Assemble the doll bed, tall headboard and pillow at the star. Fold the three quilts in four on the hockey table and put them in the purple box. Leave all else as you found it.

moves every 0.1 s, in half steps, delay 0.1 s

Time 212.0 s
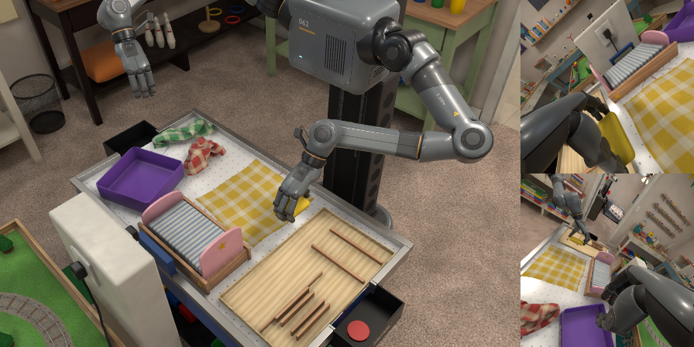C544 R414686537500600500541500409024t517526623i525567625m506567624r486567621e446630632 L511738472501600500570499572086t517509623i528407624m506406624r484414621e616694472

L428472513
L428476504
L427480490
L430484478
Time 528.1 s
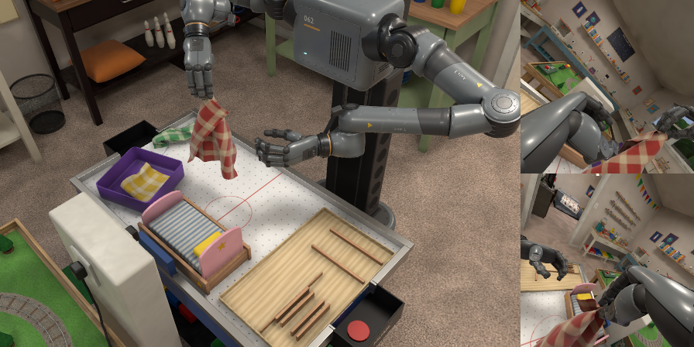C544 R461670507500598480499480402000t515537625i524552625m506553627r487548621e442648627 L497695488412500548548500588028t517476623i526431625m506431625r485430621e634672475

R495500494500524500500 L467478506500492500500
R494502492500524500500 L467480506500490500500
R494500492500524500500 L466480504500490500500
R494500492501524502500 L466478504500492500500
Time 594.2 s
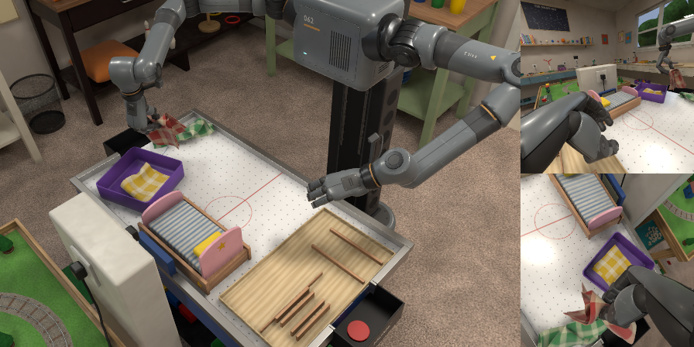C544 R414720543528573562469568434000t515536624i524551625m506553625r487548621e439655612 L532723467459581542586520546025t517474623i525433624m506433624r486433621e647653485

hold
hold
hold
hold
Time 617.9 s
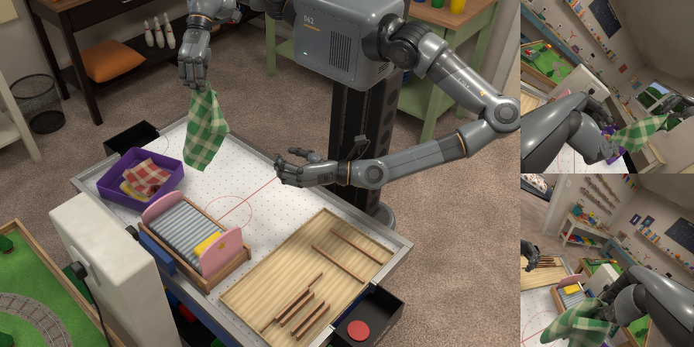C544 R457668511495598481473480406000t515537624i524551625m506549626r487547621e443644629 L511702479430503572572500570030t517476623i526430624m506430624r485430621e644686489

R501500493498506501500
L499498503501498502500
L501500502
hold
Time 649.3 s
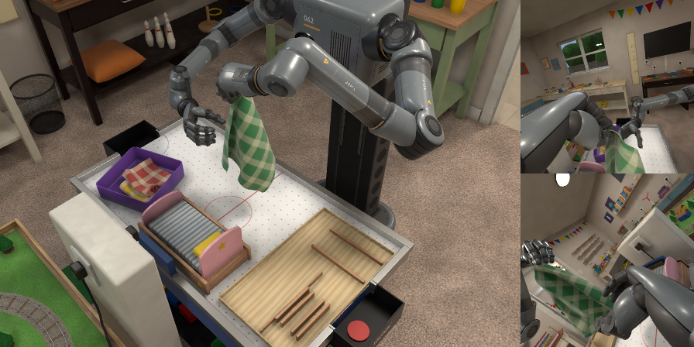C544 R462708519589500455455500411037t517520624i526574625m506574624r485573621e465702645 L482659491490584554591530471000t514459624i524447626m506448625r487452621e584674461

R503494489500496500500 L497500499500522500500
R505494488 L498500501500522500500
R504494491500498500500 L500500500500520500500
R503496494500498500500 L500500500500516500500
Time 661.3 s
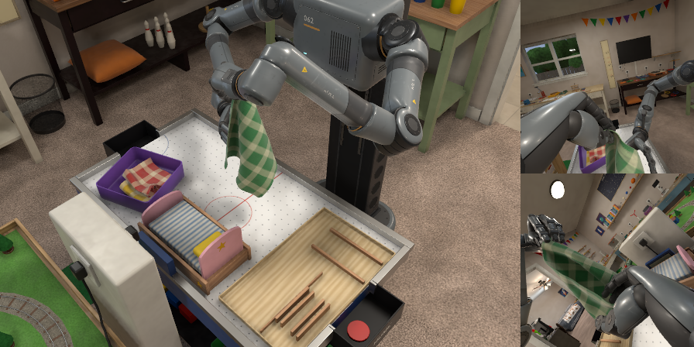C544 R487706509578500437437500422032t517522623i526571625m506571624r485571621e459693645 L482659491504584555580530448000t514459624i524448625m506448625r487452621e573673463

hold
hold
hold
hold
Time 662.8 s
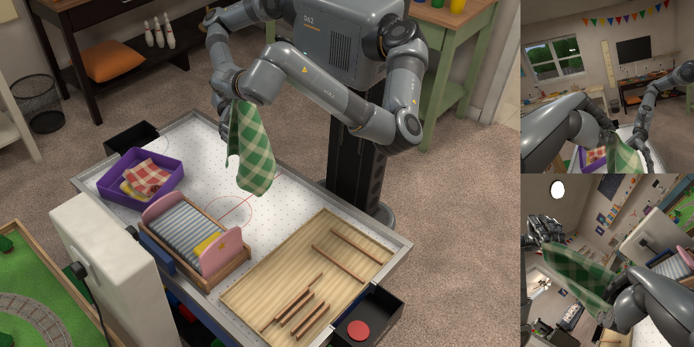C544 R487706509578500437437500422017t517529623i525562625m506563624r486560621e459693645 L482659491504584555580530448000t514459624i524448625m506448625r487452621e573673463

Rt500504500i499495500m500496500r501494500
Rt500504500i499494500m500496500r500495500
Rt500504500i499494500m500496500r501494500
Rt500504500i499494500m500495500r501494500
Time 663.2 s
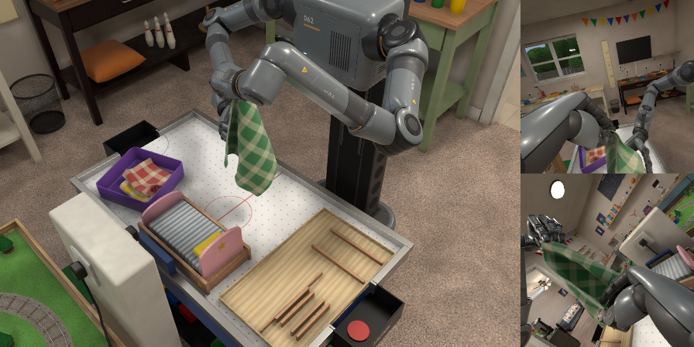C544 R487706509578500437437500422007t517534624i524556625m506559624r487553621e459693645 L482659491504584555580530448000t514459624i524448625m506448625r487452621e573673463

Rt500505500i499494499m500495500
Rt500505500i500495499m500495500
Rt500506500m500495500
Rt500507499m500495500
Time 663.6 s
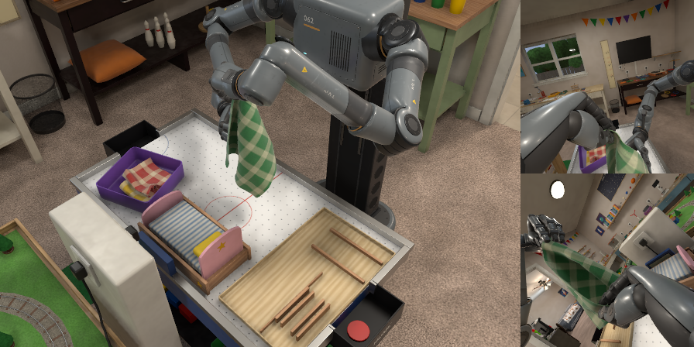C544 R487706509578500437437500422000t517537624i524552625m506553625r487547621e459693645 L482659491504584555580530448000t514459624i524448625m506448625r487452621e573673463

Rt501505499m500499500
Rt502514495i499491496m500497498
Rt503523491i499486494m500494496
Rt504529488i499483493m500492496
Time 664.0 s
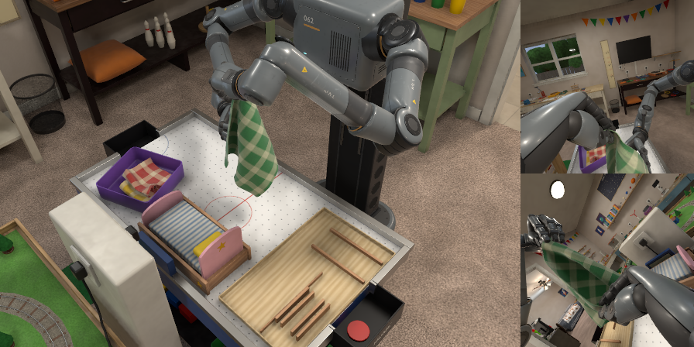C544 R487706509578500437437500422000t516537625i524550625m506551625r487547621e459693645 L482659491504584555580530448000t514459624i524448625m506448625r487452621e573673463

hold
hold
hold
hold
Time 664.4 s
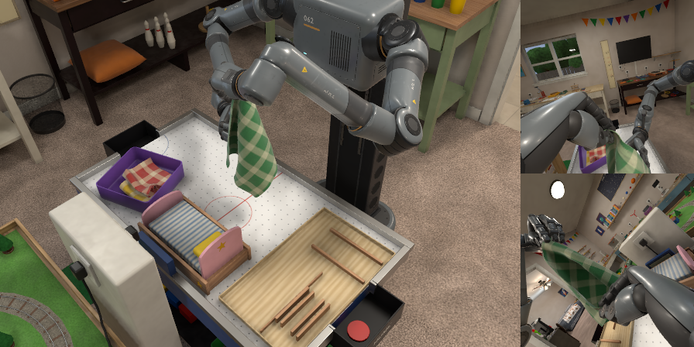C544 R487706509578500437437500422000t516539624i524549625m506550625r487547621e459693645 L482659491504584555580530448000t514459624i524448625m506448625r487452621e573673463

hold
hold
hold
hold
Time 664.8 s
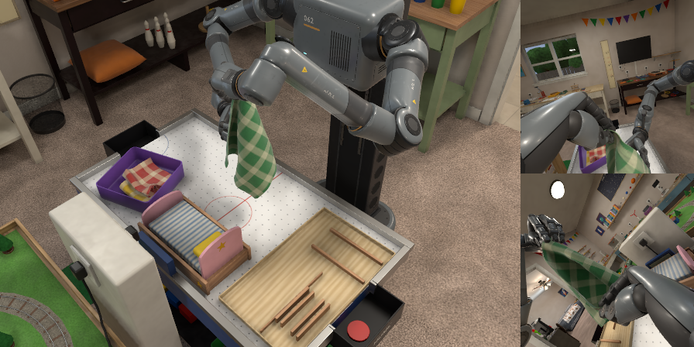C544 R487706509578500437437500422000t516539624i524549625m506550625r487547621e459693645 L482659491504584555580530448000t514459624i524448625m506448625r487452621e573673463

hold
hold
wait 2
R499500503501500502500 L503500501499498498500
R496500505502498504500 L506502499500496496500
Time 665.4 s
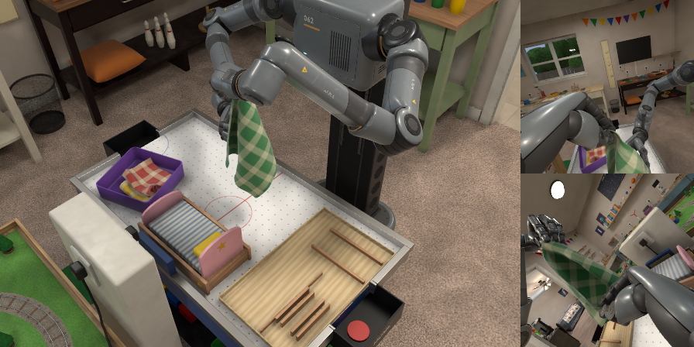C544 R487706509578500437437500422000t516539624i524549625m506550625r487547621e459693645 L482659491504584555580530448000t514459624i524448625m506448625r487452621e573673463

R491498509503494505500 L512502498502494495500
R489498513505492506500 L517504498502492495500
R488498515506490508500 L521506498503488492500
R487496518506488511500 L523506497503486489500
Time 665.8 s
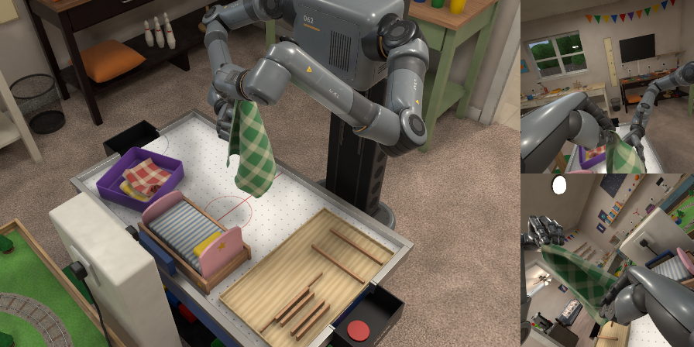C544 R485706511580504440440500420000t516539624i524550625m506550625r487547621e459691647 L484660491505583555583527452000t514459624i524448625m506448625r487452621e576673462

R485496519506488512500e494478510 L526508498503486489500
R487496518506488512500e490474507 L524508499503486489500
R487494518506488511500 L524510499503484489500
R489494517506488511500 L525510500503484489500
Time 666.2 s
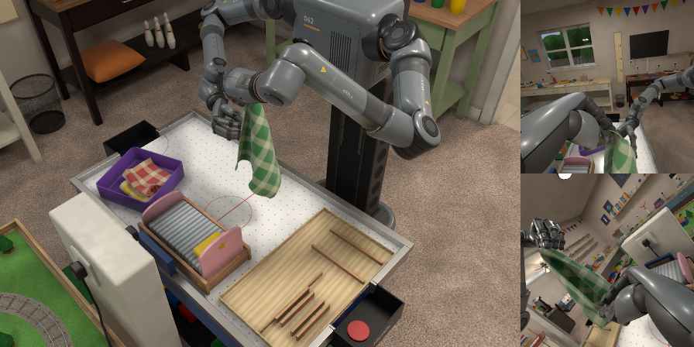C544 R483706515584514448447499415000t515539624i524550625m506550625r487547621e457686649 L489662490505581558590522462000t514459624i524448625m506448625r487452621e584675461

R490494519506488511500 L526512502503486489500
R491494518506488511500 L523512501503486489500
R491494518508488511500 L523512501503486489500
R491494518506488512500 L524512503503486489500e543494500
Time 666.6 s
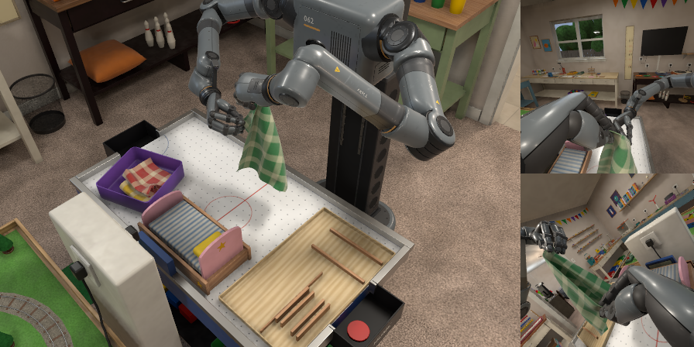C544 R480705519587523456455498411000t515539624i524550625m506550625r487547621e457683650 L494664491505579561595515473000t514459624i524448625m506448625r487452621e592675461

R495494516506488511500 L522512504503486489500
R495494516506488511500 L523514506503486489500
R495494516508488511500 L523514506503486489500
R497494515508488511500 L522514507503488489500
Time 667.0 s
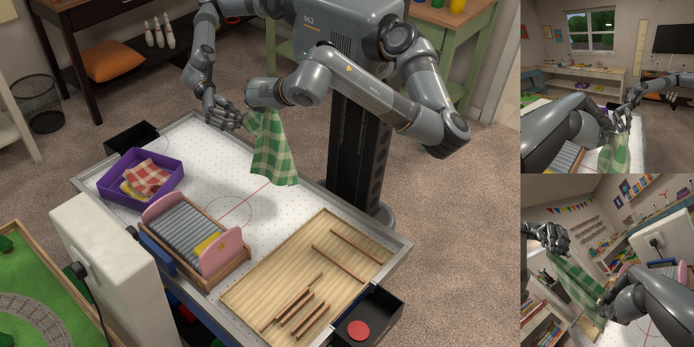C544 R479704523588532465463499407000t515540624i524550625m506550625r487547621e455678651 L499667492504577563598508484000t514459624i524448625m506448625r487452621e600674462

R498492514508488511500 L522514507502490490500
R499490516511490512500 L523516509502492490500
R500490518511490512500 L523518510502494490500
R502488517511490512500 L523520510502494490500
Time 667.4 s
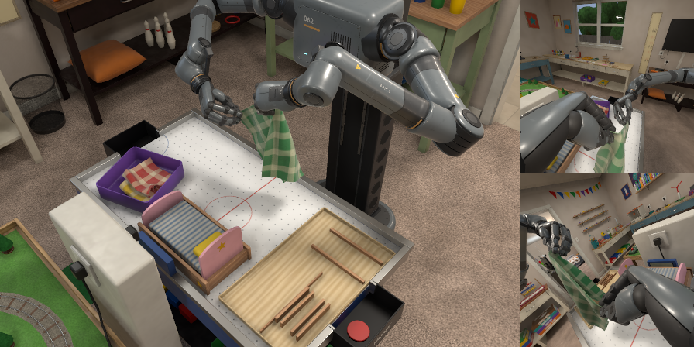C544 R478703527587542474471503404000t515540624i524550625m506550625r487547621e454672651 L504670493505576565600501492000t514459624i524448625m506448625r487452621e607673463

R502488517511490512500 L523520509502494490500
R503488519511490512500 L523520510500494491500
R506486520510490511500 L523522510500494491500
R507484519510490511500 L522522511503494492500
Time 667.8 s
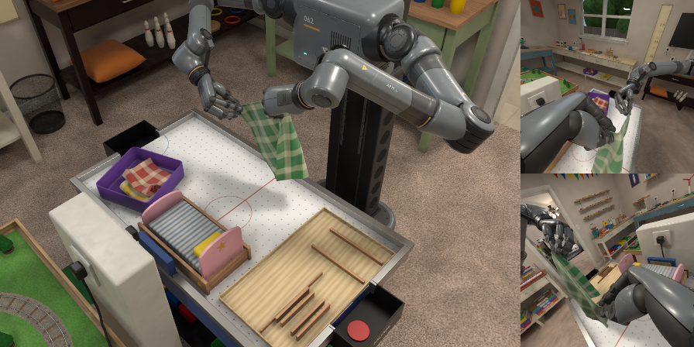C544 R479700531584553486478509403000t515540624i524550625m506550625r487547621e453664651 L510675496507575566600493497000t514459624i524448625m506448625r487452621e615672465

R507484517510490511500 L522522511503494492500
R507484517510492511500e497462499 L522524511502494490500
R507484519510492511500 L522524511502494490500
R507484519508492511500 L521524514500496491500
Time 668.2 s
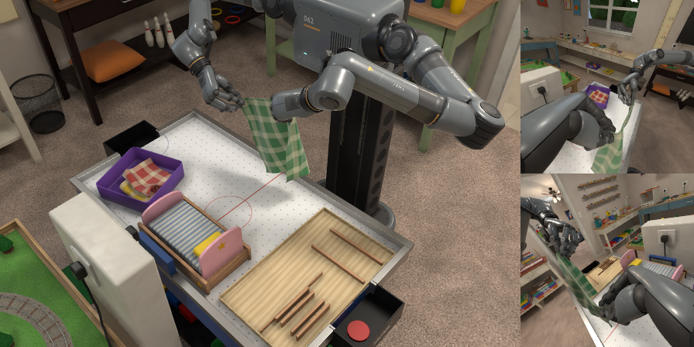C544 R480698535581559494483514402000t515540624i524550625m506550625r487547621e453658651 L514680498509574567599487501000t514459624i524448625m506448625r487452621e620672467

R509484518508490511500 L521524514501496493500
R511484517509490509500 L520524512501494493500
R511484517509492509500 L518526513501494493500
R513484516509492509500 L518524513501494493500
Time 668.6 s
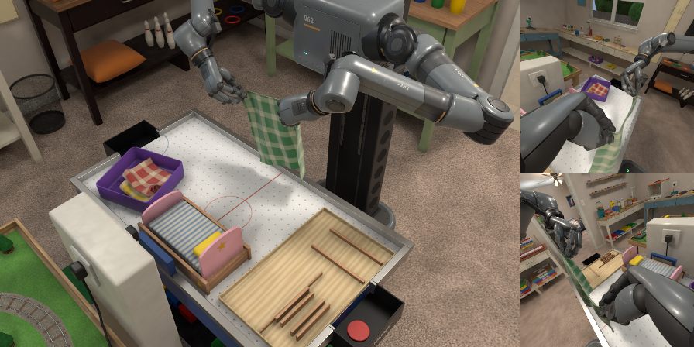C544 R482694540575566504488519403000t515540624i524550625m506550625r487547621e453651651 L519686502510572568598481505000t514459624i524448625m506448625r487452621e626670469

R512486514507492510500 L515520512501496493500
R508488511506494508500 L513518511501498493500
R505492509505496506500 L511514508502498495500
R505494504 L507510505501498497500
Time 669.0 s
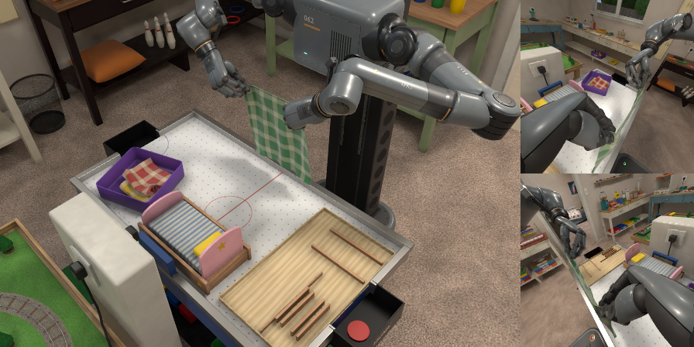C544 R483692543571570510491523403000t515540624i524550625m506550625r487547621e454648651 L522689504512571569597476508000t514459624i524448625m506448625r487452621e629669471

R504496503503498501500
hold
hold
hold
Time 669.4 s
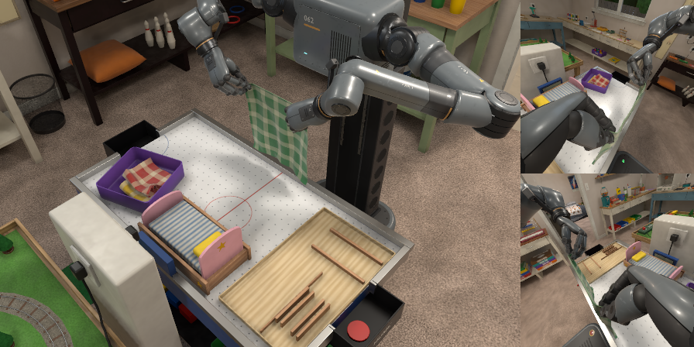C544 R484691543569571513492525404000t515540624i524550625m506550625r487547621e453648651 L523691505512571569597475508000t514459624i524448625m506448625r487452621e630669471

hold
hold
hold
hold
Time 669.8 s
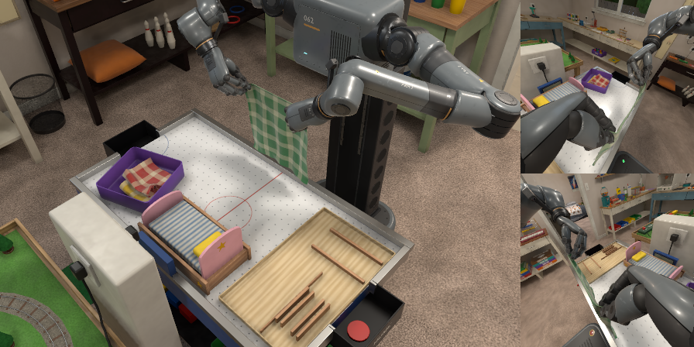C544 R484691543569571513492525404000t515540624i524550625m506550625r487547621e453648651 L523691505512571569597475508000t514459624i524448625m506448625r487452621e630669471

hold
hold
hold
hold
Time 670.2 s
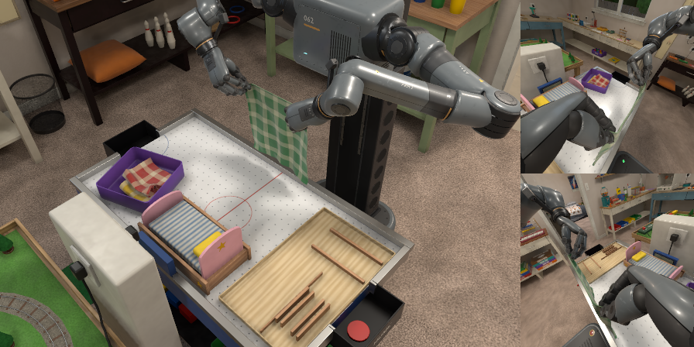C544 R484691543569571513492525404000t515540624i524550625m506550625r487547621e453648651 L523691505512571569597475508000t514459624i524448625m506448625r487452621e630669471

hold
B494500500
B480500500
B464500500
B455500500
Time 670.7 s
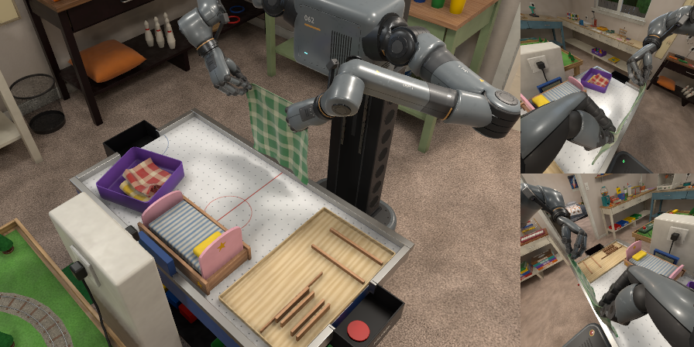C544 R485691545570570513492526404000t515540624i524550625m506550625r487547621e456648654 L524691506512571570596475508000t514459624i524448625m506448625r487452621e632669474

B453500500
R501498502498500501500 B459500500
B473500500
hold
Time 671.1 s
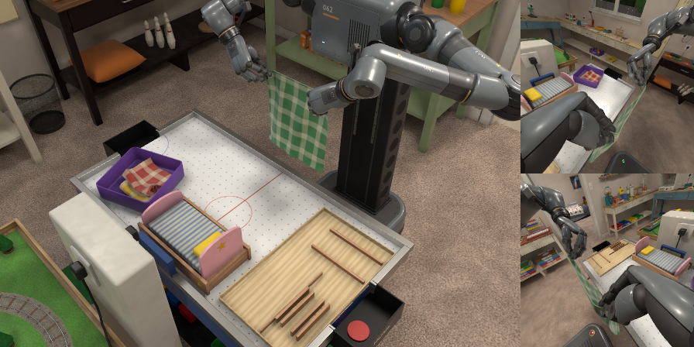C544 R502690561569571512492524403000t515540624i524550625m506550625r487547621e471647669 L540690523512571569597476509000t514459624i524448625m506448625r487452621e647669489

hold
hold
hold
hold
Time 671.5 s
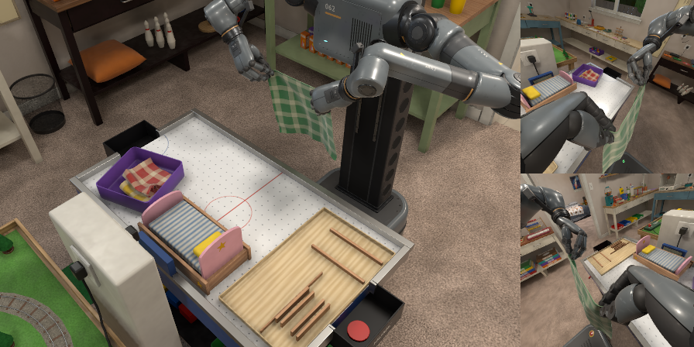C544 R501691561570571512492525403000t515540624i524550625m506550625r487547621e471648669 L539691522512571569596475508000t514459624i524448625m506448625r487452621e647669489

R505498504
hold
hold
hold
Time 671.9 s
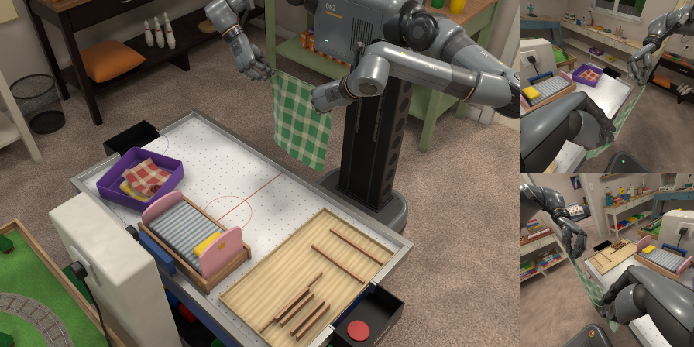C544 R501691561569571512492525403000t515540624i524550625m506550625r487547621e471647669 L540691523512571569597475508000t514459624i524448625m506448625r487452621e647669489

hold
hold
hold
hold
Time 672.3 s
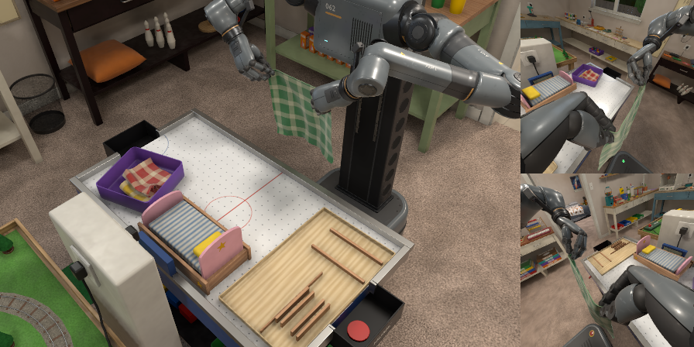C544 R501691561569571512492525403000t515540624i524550625m506550625r487547621e471647669 L540691523512571569597475508000t514459624i524448625m506448625r487452621e647669489

hold
hold
hold
hold
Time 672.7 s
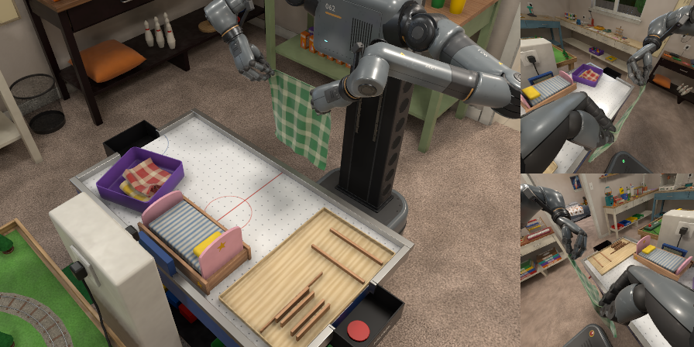C544 R501691561569571512492525403000t515540624i524550625m506550625r487547621e471647669 L540691523512571569597475508000t514459624i524448625m506448625r487452621e647669489

hold
hold
hold
hold
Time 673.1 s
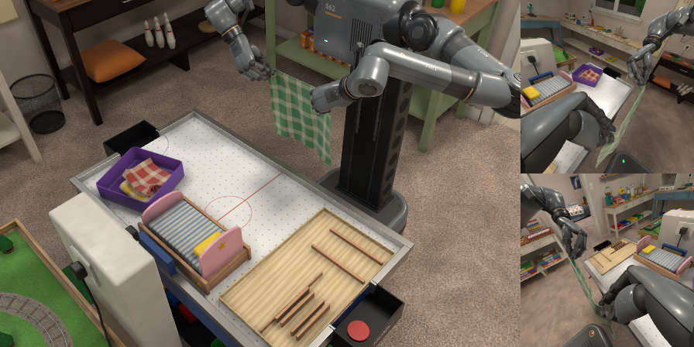C544 R501691561569571512492525403000t515540624i524550625m506550625r487547621e471647669 L540691523512571569597475508000t514459624i524448625m506448625r487452621e647669489

hold
hold
hold
hold
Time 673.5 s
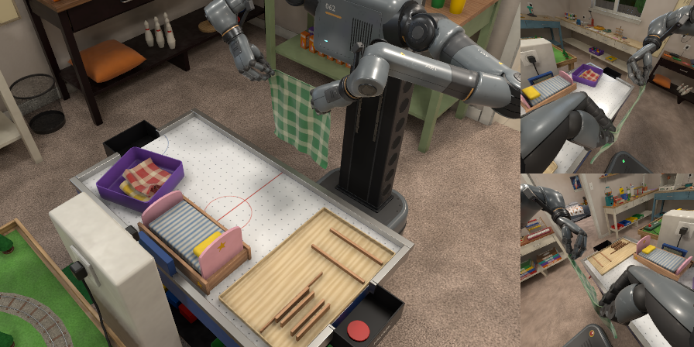C544 R501691561569571512492525403000t515540624i524550625m506550625r487547621e471647669 L540691523512571569597475508000t514459624i524448625m506448625r487452621e647669489

hold
hold
hold
hold
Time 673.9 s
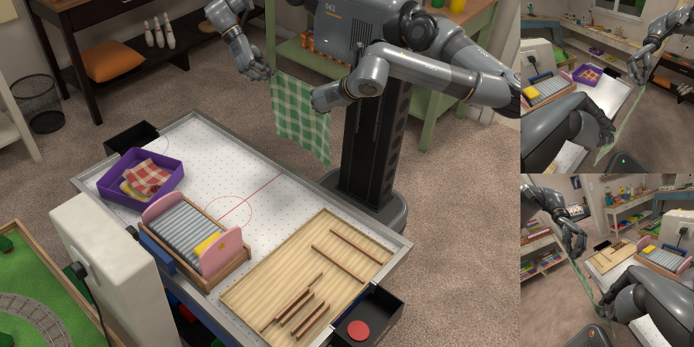C544 R501691561569571512492525403000t515540624i524550625m506550625r487547621e471647669 L540691523512571569597475508000t514459624i524448625m506448625r487452621e647669489

hold
hold
hold
hold
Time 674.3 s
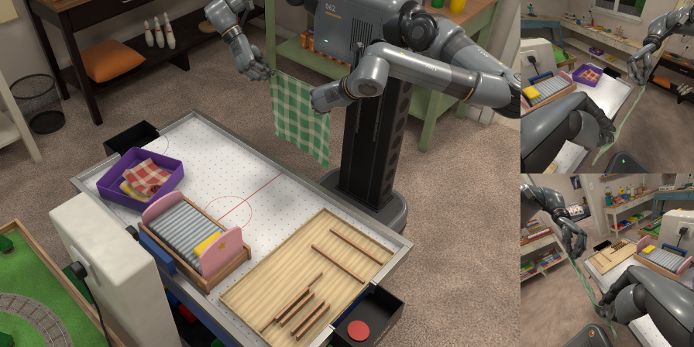C544 R501691561569571512492525403000t515540624i524550625m506550625r487547621e471647669 L540691523512571569597475508000t514459624i524448625m506448625r487452621e647669489

hold
hold
hold
hold
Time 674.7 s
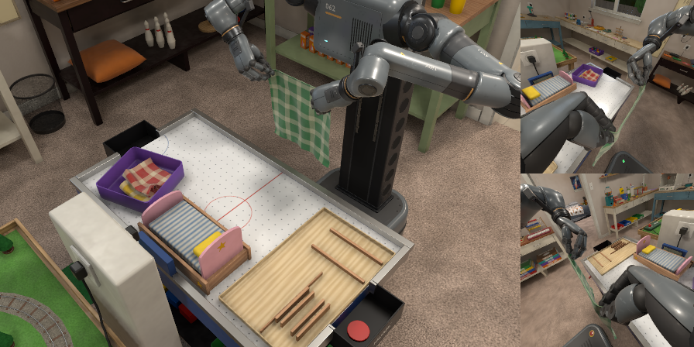C544 R501691561569571512492525403000t515540624i524550625m506550625r487547621e471647669 L540691523512571569597475508000t514459624i524448625m506448625r487452621e647669489

hold
hold
hold
hold
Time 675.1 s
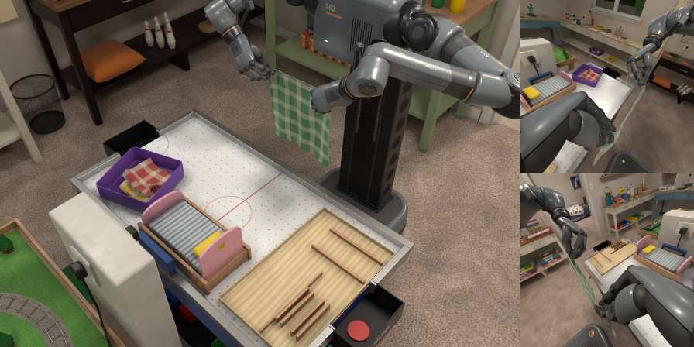C544 R501691561569571512492525403000t515540624i524550625m506550625r487547621e471647669 L540691523512571569597475508000t514459624i524448625m506448625r487452621e647669489

hold
hold
hold
hold
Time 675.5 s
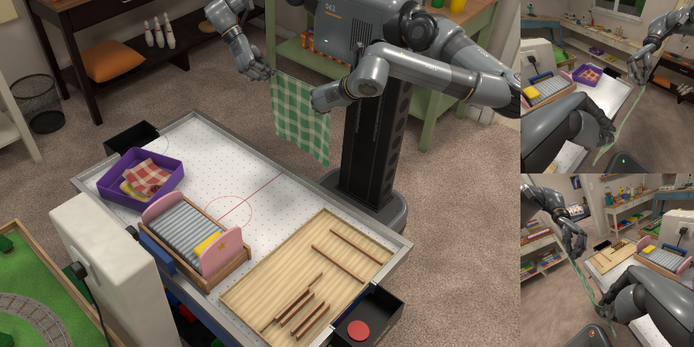C544 R501691561569571512492525403000t515540624i524550625m506550625r487547621e471647669 L540691523512571569597475508000t514459624i524448625m506448625r487452621e647669489

hold
hold
hold
hold
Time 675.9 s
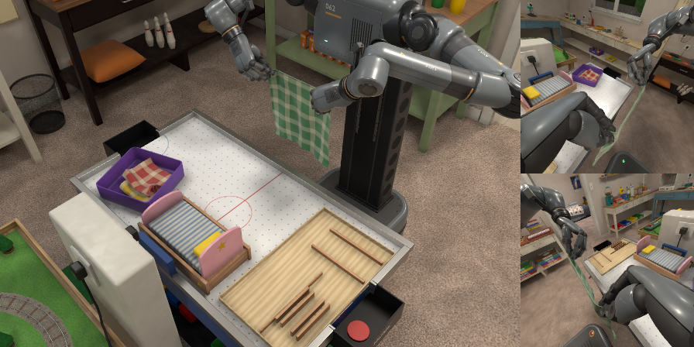C544 R501691561569571512492525403000t515540624i524550625m506550625r487547621e471647669 L540691523512571569597475508000t514459624i524448625m506448625r487452621e647669489

hold
hold
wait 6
R500508500 L500508500
R500516500 L500516500
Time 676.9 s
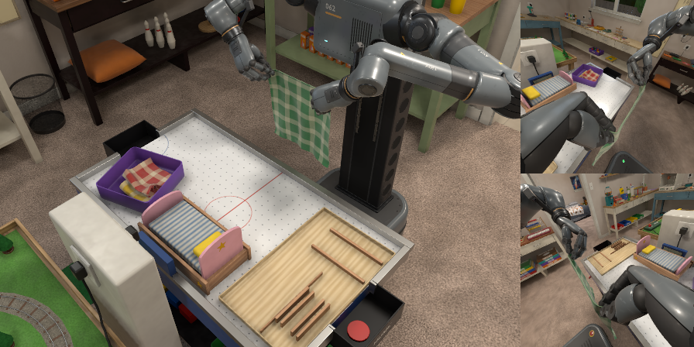C544 R501691561569571512492525403000t515540624i524550625m506550625r487547621e471647669 L540691523512571569597475508000t514459624i524448625m506448625r487452621e647669489

R500526500 L500524500
R500534500498500501500 L500532500498500501500
R500542500 L500544500
R500550500497500504500 L500550500498500501500
